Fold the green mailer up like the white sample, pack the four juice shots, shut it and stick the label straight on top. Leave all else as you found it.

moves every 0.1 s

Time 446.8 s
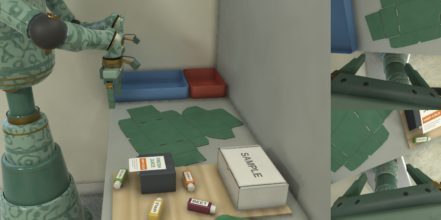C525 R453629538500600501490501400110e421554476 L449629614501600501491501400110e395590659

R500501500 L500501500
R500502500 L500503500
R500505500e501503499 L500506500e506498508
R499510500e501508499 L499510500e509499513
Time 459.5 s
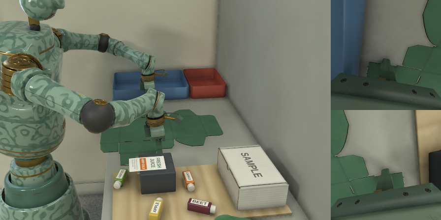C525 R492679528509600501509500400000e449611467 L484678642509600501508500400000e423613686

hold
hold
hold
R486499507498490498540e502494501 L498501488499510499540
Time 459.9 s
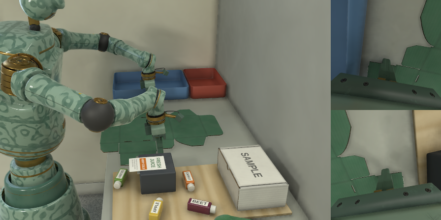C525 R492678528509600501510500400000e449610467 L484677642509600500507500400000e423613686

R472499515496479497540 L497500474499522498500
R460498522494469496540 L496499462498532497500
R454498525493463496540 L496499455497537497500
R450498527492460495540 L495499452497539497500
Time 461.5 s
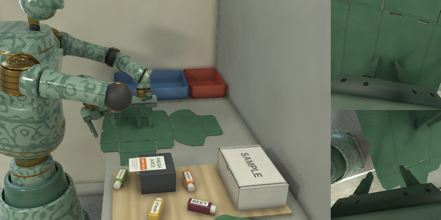C525 R438674561529596503595471508074e460610499 L477680588502597476400501492039e437626662

hold
hold
hold
R501501500
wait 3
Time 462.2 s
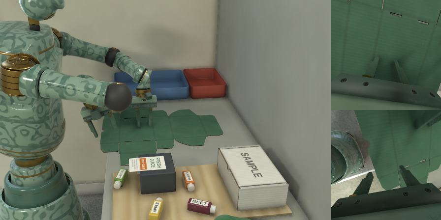C525 R438674561529596503595471508074e460610499 L477680588502597476400501492039e437626662

R507519500
R513533501
R511522500e495517491
R506500500
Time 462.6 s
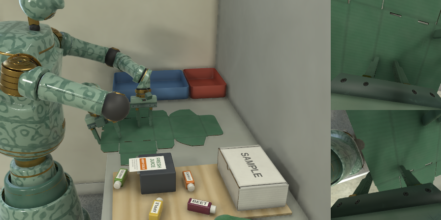C525 R442682561528596503596472508075e458617496 L477680588503597476400501492040e437626662

R505486501
R507480502
R510478502
R514477503
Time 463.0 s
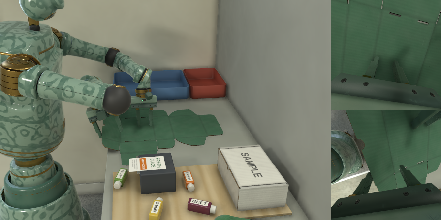C525 R444674561528596502596472508075e460612495 L477680588503597476400501492039e437626662

R518478503
R521480503
R524483504
R525489504501500500500
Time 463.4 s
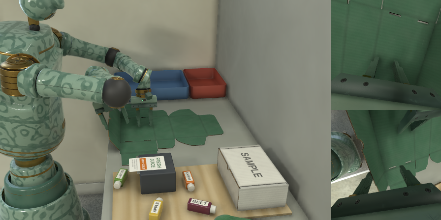C525 R451665562527596502596472508075e460604493 L477680588503597476400501492039e437626662

R523501503500501507500
R518514502499501515500
R510520501498500518500e496517494
R503519500498500517500
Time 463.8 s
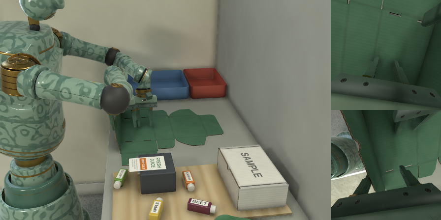C525 R457670563506600501599494509074e459608490 L477680588503597476400501492039e437626662

R499512500499500511500
R500506500
hold
hold
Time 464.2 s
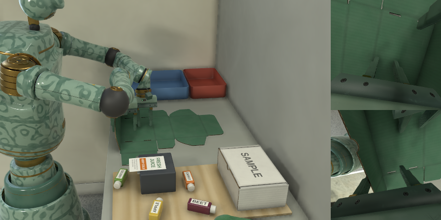C525 R456672563499600501600501509074e458611490 L477680588503597476400501492039e437626662

R492502499500500499460
R483502498500499499460 L499503500
R487502498500499500460 L503490501
R495502499500500500465 L512477504500501501500
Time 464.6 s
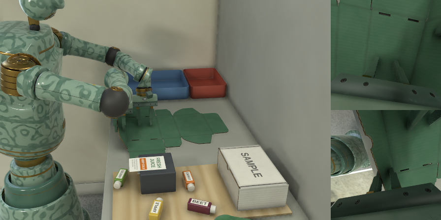C525 R452672562500600501600500509008e458611490 L478677588502597476400500492040e438625662

L533479510502505500500
R498501501500501500500 L551491516503508500500
R498501504500505501500 L561499519504509500500
R498501507500510501500 L561502520504509500500
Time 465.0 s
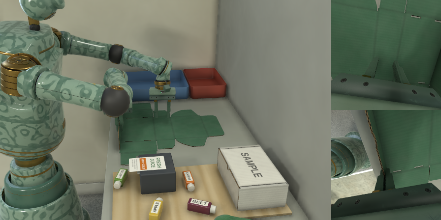C525 R452672563500600501600500504002e459610490 L500673594499598480400499504040e444619654

R498502508500512501500 L546511515503507499500
R497502507500511500500 L528521509502504499500
R497501504500507500500 L514524505
R499500501500503501500 L505520503
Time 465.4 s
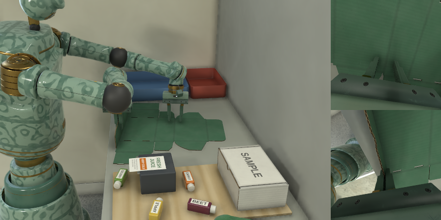C525 R451672566501600501600499492002e460609494 L510681598497598482400499509039e447619639

R500495500500501502500 L501512501
R501489500500501503500
R505478500500501505500
R510467499500501507500 L500509500500500500500
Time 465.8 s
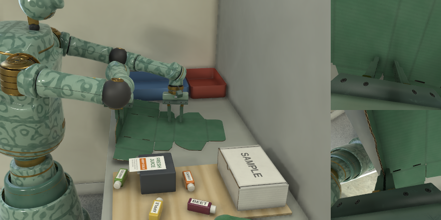C525 R452664566496600501600504492002e460605493 L510681598498598482400500509039e447620639

R518459499500501507500
R525457498500501507500e501472495
R534458498501501507500
R540463498500501507500
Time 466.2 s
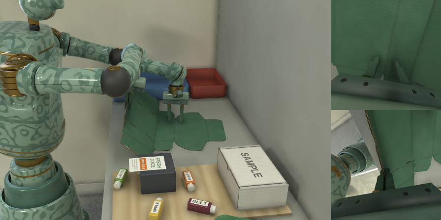C525 R463647564483599502598517493002e460595491 L511680597498598482400500509040e447620639

R545470498500502506500
R545478498501502505500
R540486498500502504500
R531492498500502503500
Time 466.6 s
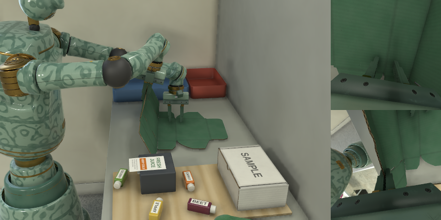C525 R479638563473596500596527494003e461589497 L511680597499598482400501509039e447620639

R520495500
R510498501
R505499502
hold
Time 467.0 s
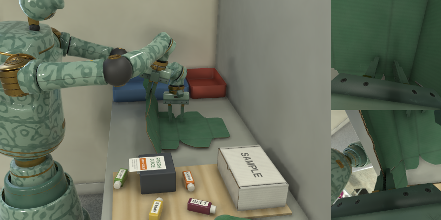C525 R482638562473596500596527494004e461589499 L511680597499598482400501509039e448620639

hold
R491503503502505496500 L496510501500500501461
R478507504502504494500 L496507501
R463514506502503494500 L498493505
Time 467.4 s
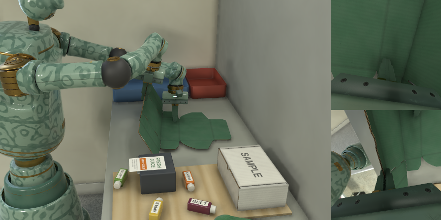C525 R476639564479598502597521493003e461590496 L510680598498598482400499510000e447620639

R456523503500503494500 L501479512499500499500
R453532502499502493500e499514491 L498472528494500500500
R456539503499501492500 L493476545488500501500
R464545503499500492500 L491486556484499501500
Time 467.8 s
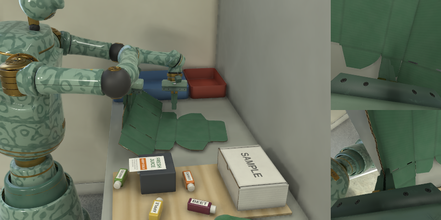C525 R458653565491600502599509490002e460596491 L509669612497596471400500510000e445617652

R473547502499499493500 L491496556483500501500
R481543500499499495500 L493508544486500501500
R488536499499499496500 L495516529491500501500
R494526499 L497514514496500501500
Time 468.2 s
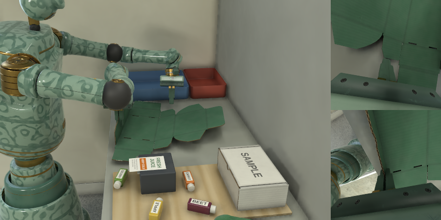C525 R451669566500600502600500490002e460606493 L507673628496589455400500510000e438621664

R497516499499499499500 L499506505499500500500
R498509499
hold
hold
hold
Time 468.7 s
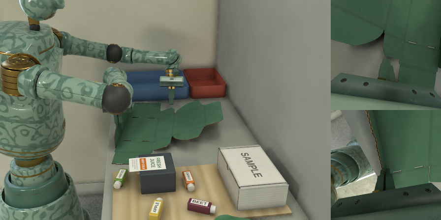C525 R451672566501600503600499490002e459609492 L507673629496589455400500510000e438622664

L502510498
L504518496
L504519492
L503512490e504499493
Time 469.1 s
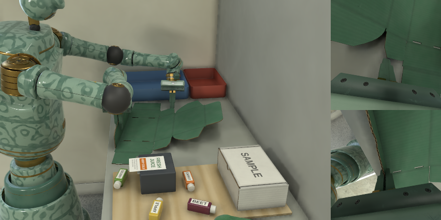C525 R451672566501600503600499490002e459609492 L508678627496589455400500509000e439624660

L498498490
L492484493501500499500
L484476488504500498500
L479475481508500497500
